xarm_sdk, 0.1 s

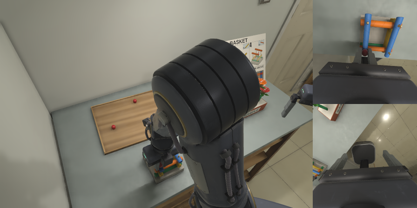R 442 -58 1049, 0 0 -100, 0 -100 0, 110. L 192 377 916, 0 0 -100, 69 -72 0, 17. Base. Camera -128 320 1557, 67 17 -72, 28 -96 4
right.set_servo_cartesian([441.8, -57.9, 1048.8, 179.9, 0.1, 0.0])
right.set_gripper_position(850)
left.set_servo_cartesian([192.0, 377.0, 915.8, 179.9, -0.2, 43.8])
left.set_gripper_position(130)
base.move(0.0, 0.0, 0.0)

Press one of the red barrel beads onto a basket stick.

right.set_servo_cartesian([441.6, -58.2, 1049.0, 180.0, 0.1, 0.0])
left.set_servo_cartesian([191.4, 377.1, 918.4, 179.9, -0.1, 43.5])
left.set_gripper_position(1)
